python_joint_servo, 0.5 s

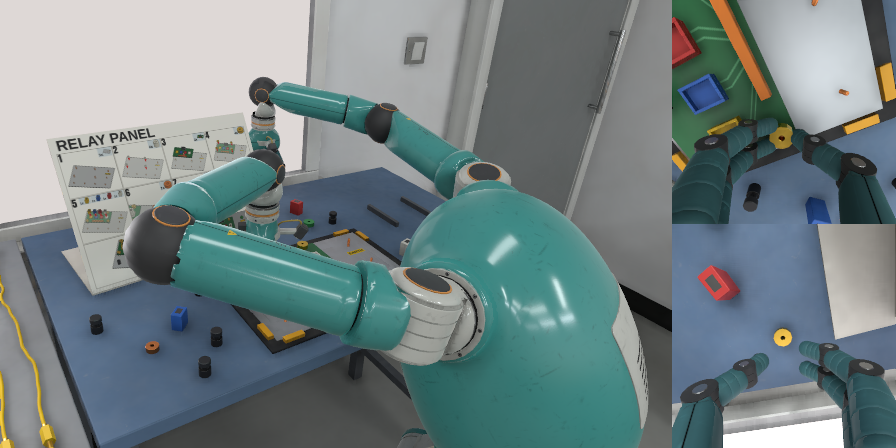R joints 118 63 -74 58 96 -97 -30, 651 -312 64, 0 1 -100, 61 79 1, 30, tips 0 -24 145, 12 23 146, -12 23 147. L joints 127 58 -79 118 104 -86 30, 420 71 45, 0 0 -100, -54 84 0, 13, tips 0 15 144, 12 -14 145, -12 -15 146. Torso joints 354. Base. Camera -17 804 623, 33 -82 -46, -91 -41 8
right.servo_j([2.054, 1.098, -1.297, 1.018, 1.681, -1.696, -0.518])
right.gripper.move(0.030)
right.move_thumb(0.000, -0.024, 0.145)
right.move_index(0.012, 0.023, 0.146)
right.move_middle(-0.012, 0.023, 0.147)
left.servo_j([2.209, 1.017, -1.378, 2.061, 1.819, -1.506, 0.523])
left.gripper.move(0.013)
left.move_thumb(0.000, 0.015, 0.144)
left.move_index(0.012, -0.014, 0.145)
left.move_middle(-0.012, -0.015, 0.146)
torso.move(0.354)
base.move(0.000, 0.000, 0.000)

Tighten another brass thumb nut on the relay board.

right.servo_j([2.049, 1.096, -1.298, 1.015, 1.681, -1.692, -0.520])
right.move_index(0.012, 0.022, 0.146)
left.servo_j([2.141, 0.995, -1.303, 2.051, 1.780, -1.560, -0.572])
left.gripper.move(0.000)
left.move_thumb(0.000, -0.006, 0.133)
left.move_index(0.012, 0.001, 0.139)
left.move_middle(-0.012, 0.002, 0.139)
torso.move(0.356)
